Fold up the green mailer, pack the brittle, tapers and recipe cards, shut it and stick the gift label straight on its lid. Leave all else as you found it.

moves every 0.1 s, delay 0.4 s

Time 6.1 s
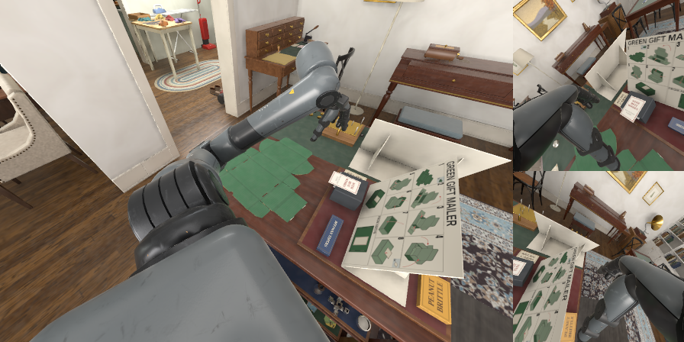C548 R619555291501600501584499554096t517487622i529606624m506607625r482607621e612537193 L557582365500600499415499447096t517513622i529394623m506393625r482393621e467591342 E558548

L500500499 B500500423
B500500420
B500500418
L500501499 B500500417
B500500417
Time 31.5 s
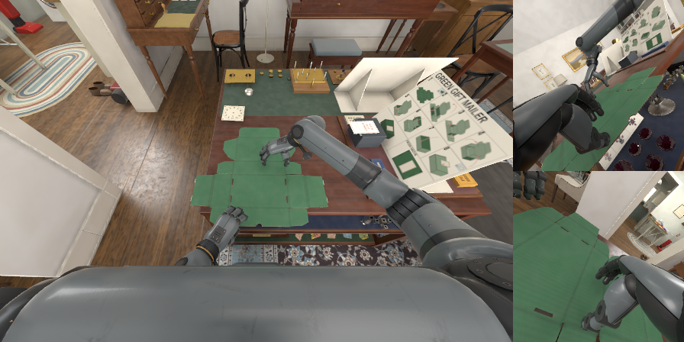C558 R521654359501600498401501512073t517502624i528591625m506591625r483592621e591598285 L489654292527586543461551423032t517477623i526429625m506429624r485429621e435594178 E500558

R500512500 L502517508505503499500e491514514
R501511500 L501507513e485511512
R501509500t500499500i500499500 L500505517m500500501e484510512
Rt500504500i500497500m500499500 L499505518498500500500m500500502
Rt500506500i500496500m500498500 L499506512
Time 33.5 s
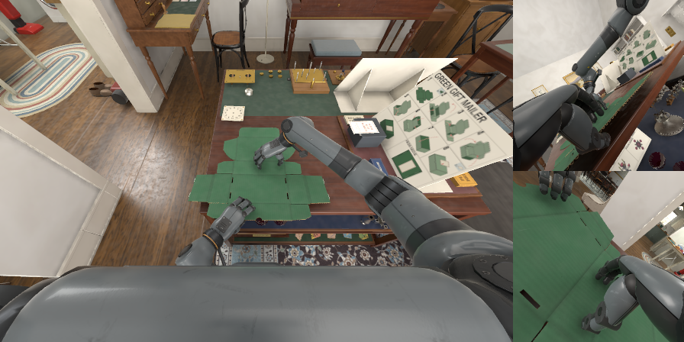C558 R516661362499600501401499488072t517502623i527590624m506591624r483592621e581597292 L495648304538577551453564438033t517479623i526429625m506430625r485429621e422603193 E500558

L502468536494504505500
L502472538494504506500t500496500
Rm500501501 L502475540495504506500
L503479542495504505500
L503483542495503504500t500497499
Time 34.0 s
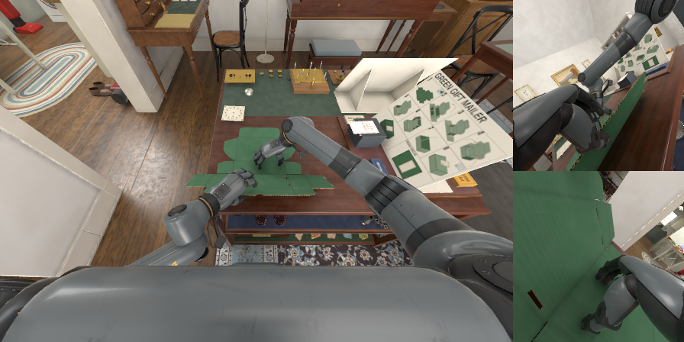C558 R516661362499600501401499488072t517501623i527590624m506590624r483592621e581597292 L496626318535585539444553436033t516478624i526429625m506429625r485429621e391596236 E500558

L502489533
L500495521
L500500505
L500505490t500499499
L499512473502499498500
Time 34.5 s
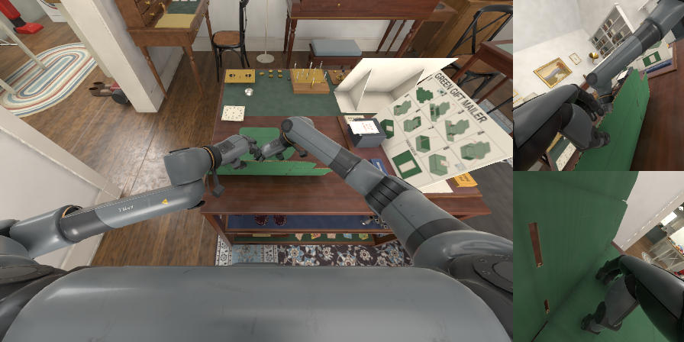C558 R516662362499600501401499488072t517501623i528590624m506590624r483592621e581597292 L496614338529591529435541436031t517476624i526429625m506429625r485429621e388582266 E500558

L498518461504497496500
L498523459505496495500
L499526462506496495500
L499529467506497495500t500501501
R502508500 L499531471505497495500
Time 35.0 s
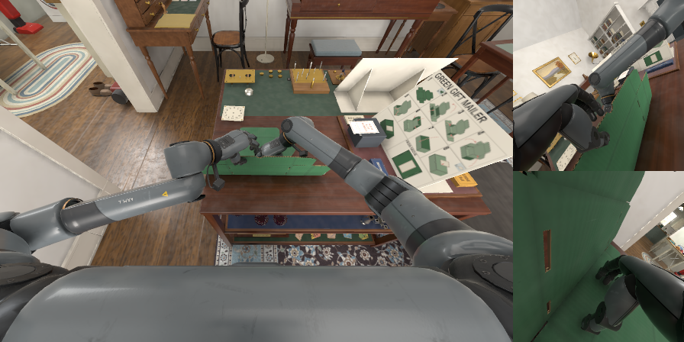C558 R516662362499600501401499488072t517501623i528590624m506590624r483592621e581597292 L496616332530590531437543436030t517476623i526429625m506429625r485429621e387588255 E500558

R502501501 L499533474505497495500
R502493502 L499535476505497496500
R501486502i500501500 L499536479504497496500
R500482501 L499535481504497497500
R499486497500501500500 L499528486503497498500
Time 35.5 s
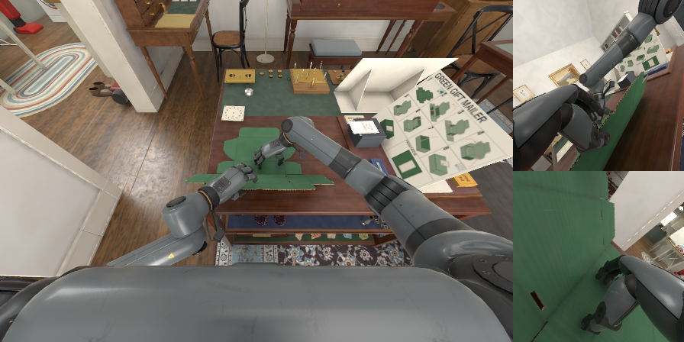C558 R516661362499600501401499488072t517502623i528590624m506591624r483592621e581597292 L496629313536583543446556437031t517477624i526429625m506429625r485429621e399601217 E500558

L499515494
R500501499
hold
Lt500501500
R499501500
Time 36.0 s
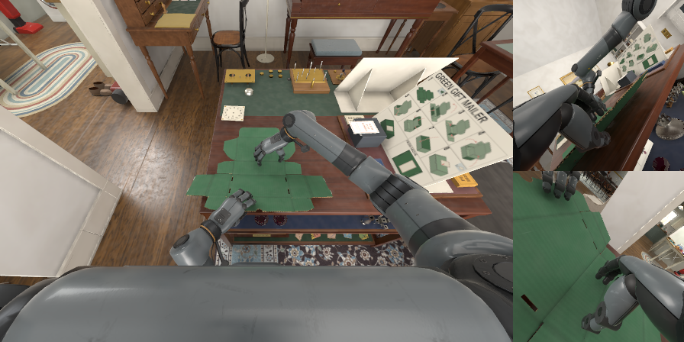C558 R516654362500600500401500489072t517502623i528591625m506591625r483592621e584595292 L495645304538578550453563439031t517477624i526429625m506429625r485429621e422603193 E500558

hold
hold
R498496496500501500500 L499511497501499499500
R496491491500502500500 L499520494501498499500
R495490486500502500500 L499524493
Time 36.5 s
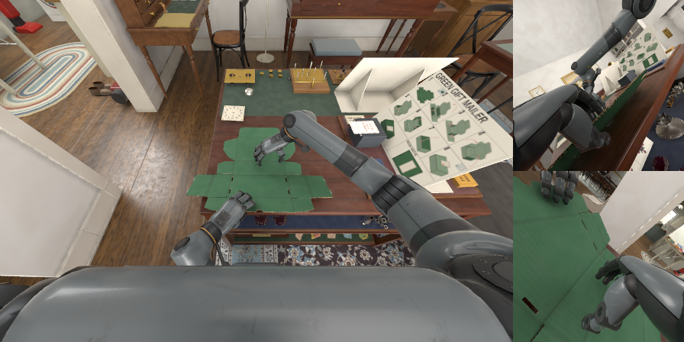C558 R516654361500600500401500489072t517502623i528591625m506591625r483592621e584596291 L495646304538578550453563438032t517477624i526429625m506429625r485429621e423603192 E500558

R492492483500503500500 L500524494500498500500
R489497483500503500500 L499520497
R488501482499503500500 L500515499
R490505482499503500500 L500509500500500500500
R493509482500503500500
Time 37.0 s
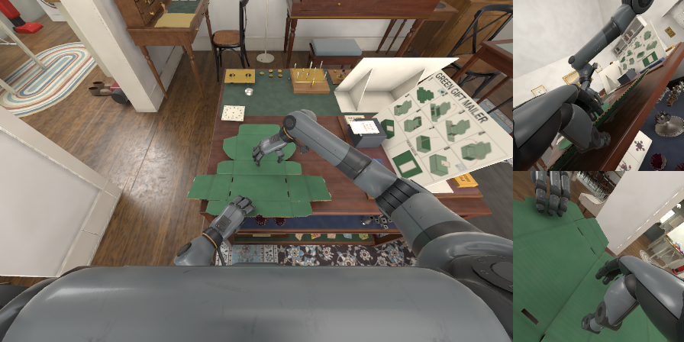C558 R515651358500600500400500492072t517502623i528591625m506591625r483592621e587596289 L495652302538577552455564438032t517477624i526429625m506429625r485429621e431603188 E500558

R500514486500503500500
R505517491500503500500
R505512496 L500501500
hold
R500501500
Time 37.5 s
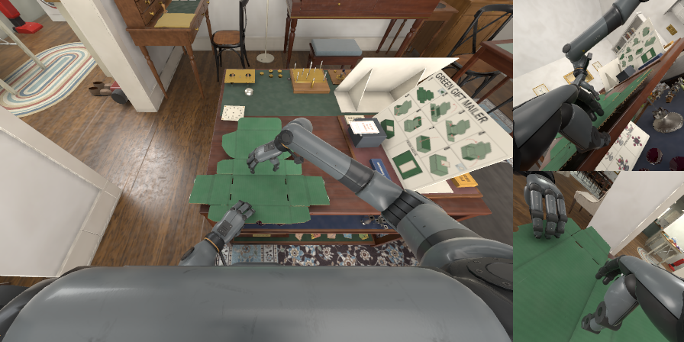C558 R509652347500600500400500498072t517502623i528591625m506591625r483592621e591600282 L495658301537577552456564438032t517477624i526429625m506429625r485429621e437604187 E500558

hold
hold
hold
hold
R501501500
hold
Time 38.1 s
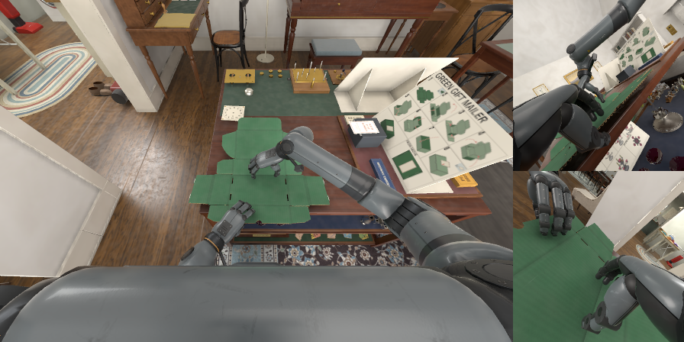C558 R511656345500600500400500501072t517502623i528591624m506591625r483592621e591601280 L495658301537577552456564437032t517477624i526429625m506429625r485429621e437604187 E500558

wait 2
R501511500
R502520500500499500500 L501502500499499501500
R501518500 L502502501498499502500
R500512500 L502500501498499501500
R500513500 L498493504499498501500t500499500
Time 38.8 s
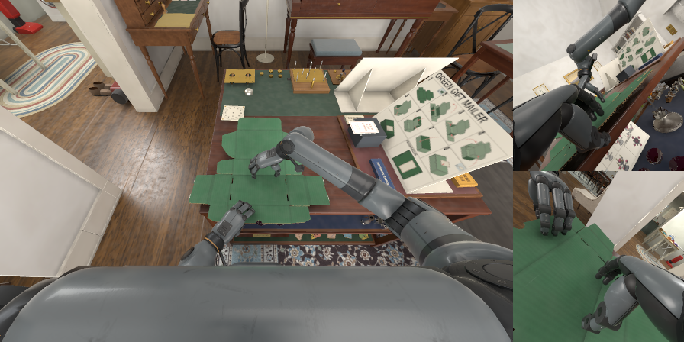C558 R511656345500600500400500501072t517502623i528591624m506591625r483592621e591602280 L495658301537577552456564437032t517477624i526429625m506429625r485429621e437604187 E500558

R500515500t500500501 L494486508499497500500
R501515500 L494484512499495500500t500497500
R502516500i500503501 L496485516500493500500t499496499
L498487519500493500500t498495499
Rt499501500i500504501 L499489522500494500500t497495499
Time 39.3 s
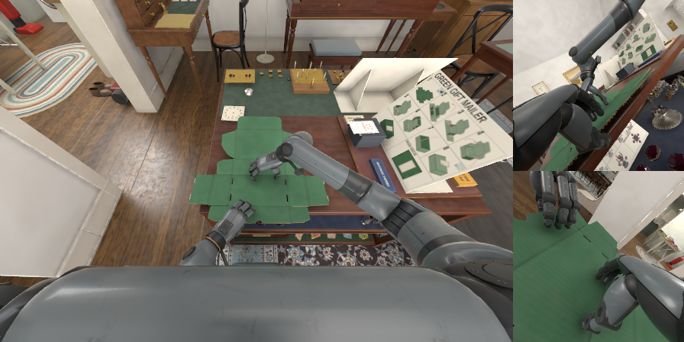C558 R511661346498600500400498499072t517502623i527589624m506591625r483592621e589603281 L494656303534579551456562435034t518479624i526429625m506429625r485429621e435604188 E500558

L499492523500494500500t497494499
Rt498500500i500504500 L499495525500493500500t497492499
L499499525500494501500t497491498
Ri500505499 L499503524500495501500t497490498
L500506524t498489498
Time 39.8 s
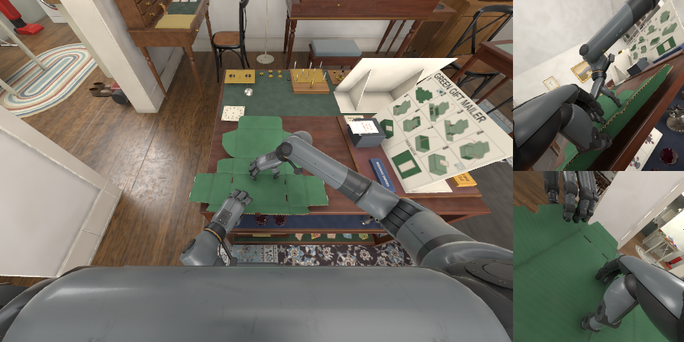C557 R511661347499600500400499500071t518502624i527589625m506591625r483592621e589603281 L493649310529579555464562430036t518482624i526429625m506429625r485429621e439605189 E500558

L500508522
Rt499500499i500500499 L500510519t499489499
Ri500498500 L500511516
Ri500497500 L500508512t500491499
Rm500501501 L500505506
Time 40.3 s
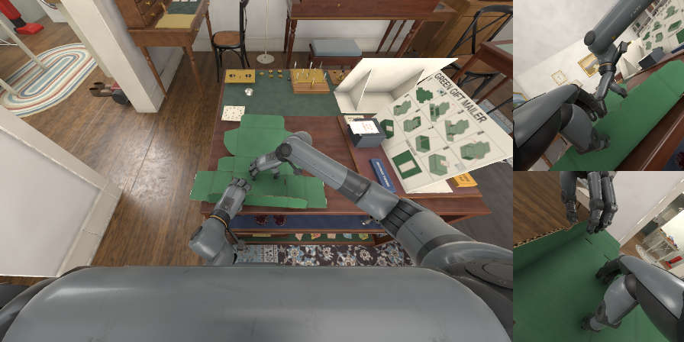C558 R511661347499600501400499500073t517502624i528593625m506591624r483591621e589603281 L492649321523579557471561427035t516480624i526429625m506429625r485429621e445610195 E500558

L500498496t501496499
Rm500501501 L501492487t501497499
Rt499501501 L501492480500501500500t501499500
L501495476500503500500t501501500
L501501474500506500500t501502500
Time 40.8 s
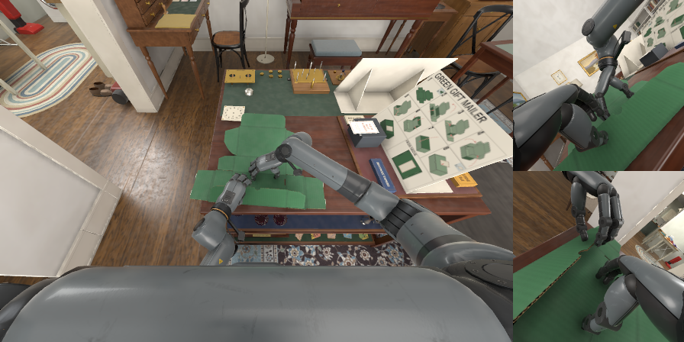C558 R511662347499600501400499500073t517502623i528591624m506591624r483591621e590603280 L492651326523579557471561427027t515472623i526429625m506429625r485429621e445613199 E500558

Rm500502501 L501507474500509500500t501502500
L501511477500509500500t501503501
L500511482500507500500t500504501
L499498489500504500500
L497484494
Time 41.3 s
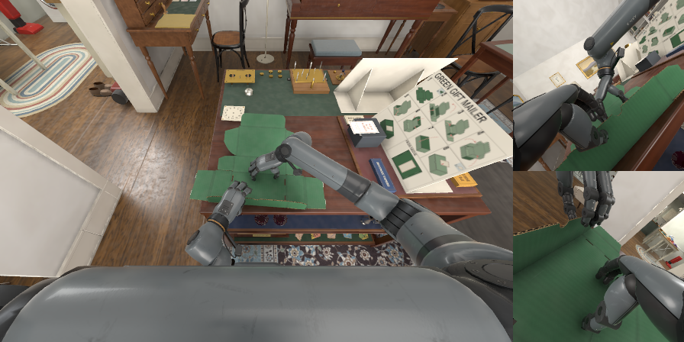C558 R511662347500600501400500500072t517502624i528591624m506591624r483592621e590603280 L492648313526579555466561429027t517473623i526429625m506429625r485429621e439606190 E500558

L496477496
R503510498 L495474497499500500500t500503500i500498500m500498500r500498500
R503493498 L488467502496498501500t500508500i501493500m500493500r499493500
R503475498t500497500i500503500m500505501r500503500 L481462508493497502500t500513500i501487500m500487500r499488500e436489527
R503474499500502500500t501491500i501509500m500508500r499509500 L484470510493498502500t500513500i501487500m500487500r499488500
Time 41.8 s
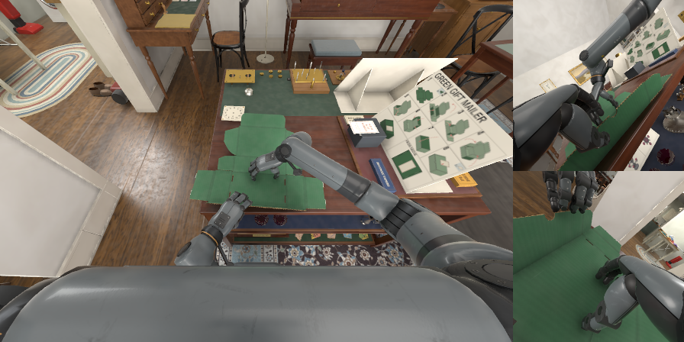C558 R511662346500600501400500500072t517502624i528591624m506591624r483592621e590603280 L492647305531579553460562432031t517477624i526429625m506429625r485429621e433602187 E500558

R504489497499505500500t501490499i501510500m500508499r499509500 L490482510495498502500r499491500
R506498496499507500500t501493499r499507500 L494488510497498502500
R508498496500507501500 L496489510497498502500t500502500
R509499496500507501500 L497489510497499501500e458485548
R507499497500507500500 L496491513497499501500e438466580
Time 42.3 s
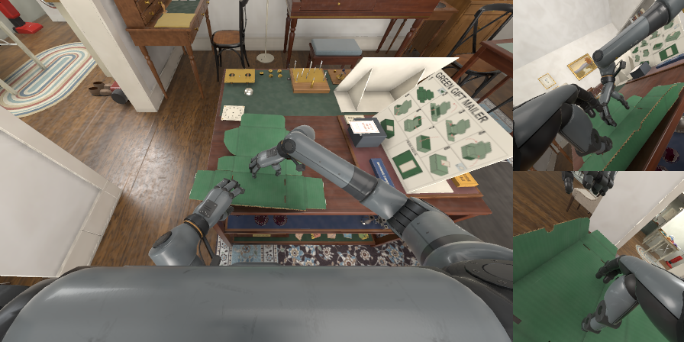C558 R512654345500600500400500501080t516499624i528595625m506597625r483595621e593601279 L485629305528584547461555426054t517488624i527417625m506417625r484418621e409596194 E500558

R506499497499508500500 L493493521496498502500e445455593
R508499496499509500500 L493495526495498502500e465454583
R511499494499509500500 L495495526495497502500e483465560
R513497493500510500500 L498494529495497502500
R516496491500514501500 L500492539494497503500
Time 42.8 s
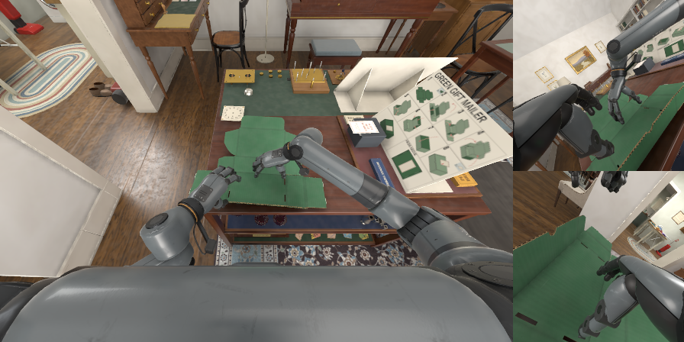C558 R516652343499600500401499515093t517492623i529602624m506602624r482602621e597602274 L482623311524587543461549422063t517493624i527414625m506414625r484414621e389590219 E500558

R518496490499517501500 L501491548492496503500
R520497492499518500500 L504491552491496503500
R521498492499519500500 L507491552491496504500
R522500492499519500500 L508490551491496504500
R522501493500518500500 L509489550491496503500
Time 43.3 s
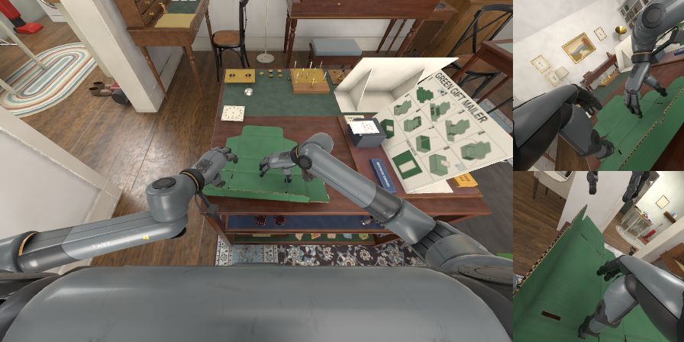C558 R522650340498600499406499535093t517492623i529602624m506602624r482602621e602602265 L479619328519592534464539415063t517493624i527414625m506414625r484413621e380577251 E500558

R522503494500518500500 L510489550491496503500e526489546
R522505495499518501500 L510490551491496503500e530487545
R522507497499518501500 L509493552491495503500e533488541
R522508498499518500500 L509497552491495503500e536490537
R521508498499519500500 L508502551492496503500e539490534
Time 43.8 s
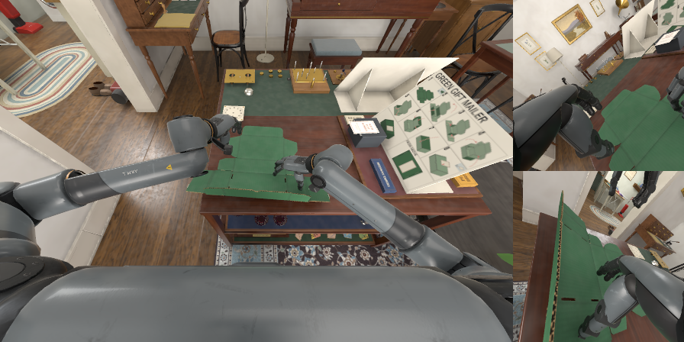C558 R535648335497600499427498568093t517492623i529602624m506602624r482602621e608603246 L483614358510598516469518407063t517493624i527414625m506414625r484413621e394575283 E500558

R521509498500519500500 L506509550492496503500e542490531
R521510499500518500500 L503518549492496503500
R520510499499517500500 L501525546492496503500
R518509500499516500500 L500527539493496503500
R516509500500514500500 L499526533494496503500
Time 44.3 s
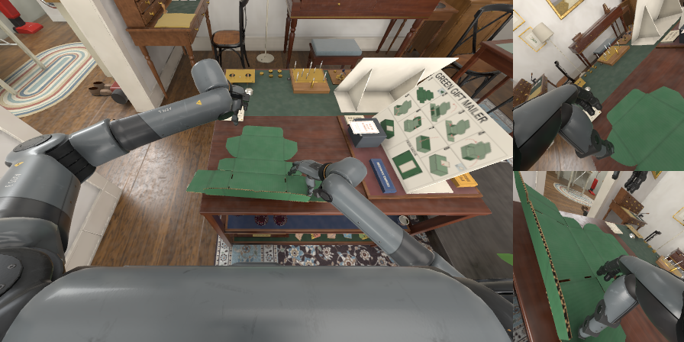C558 R546651333495600498452499588093t517492623i529602624m506602624r482602621e606606235 L487611383503600500475501403063t517493624i527414625m506414625r484413621e410570299 E500558

R516509500500514500500 L498520522496497502500
R518509499499516500500 L498511510
R515510499499514500500
R507514499
R501516500 L499502500
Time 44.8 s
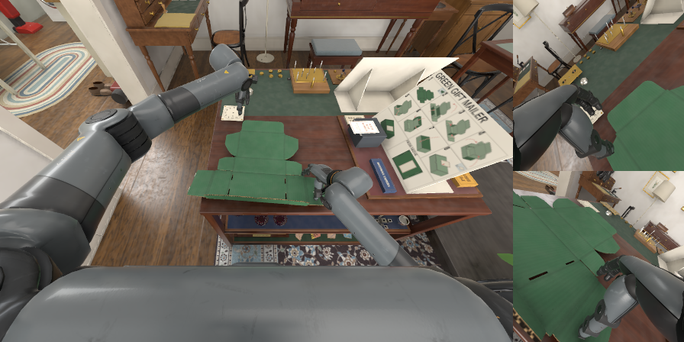C558 R558656333493600500484499599093t517492623i529602624m506602624r482602621e598610225 L488623406498598482482482403063t517493624i527414625m506414625r484413621e441566312 E500558

R500517500
R499514500
R500512498499500500500m500502501
R500512498
Rm500503502
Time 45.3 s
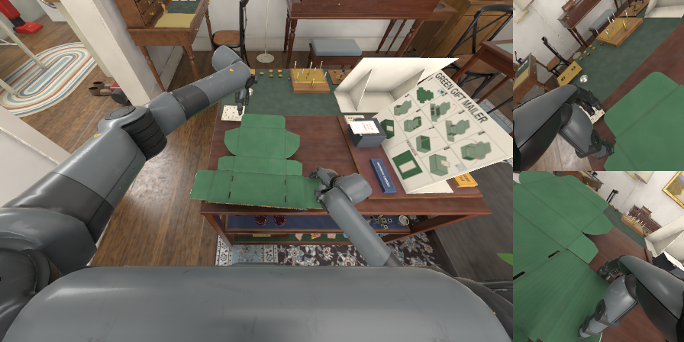C558 R563662334493600500500500600092t517492623i529602624m506601624r482602621e594612223 L488624408498598483483482403063t517493624i527414625m506414625r484413621e443566312 E500558

hold
Rm500504502
hold
Rt500501500m500505501 L501503503
hold
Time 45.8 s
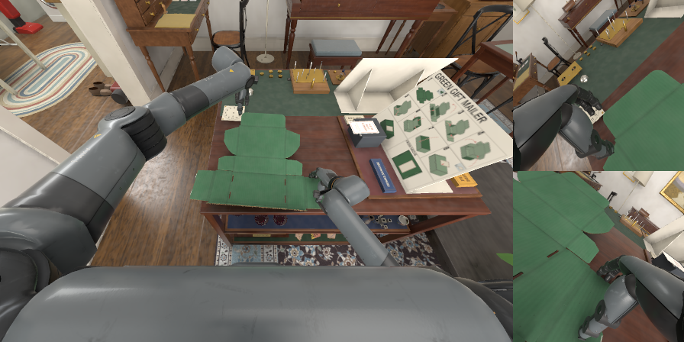C558 R563662334494600502500498600093t517491623i529602624m506600624r482602621e594612223 L488624408498598483483483403063t517493624i527414625m506414625r484413621e443567313 E500558

Rm500506501
hold
Rt500502500
Rm500507501
R500513496t501504501 L501503500 B502500500
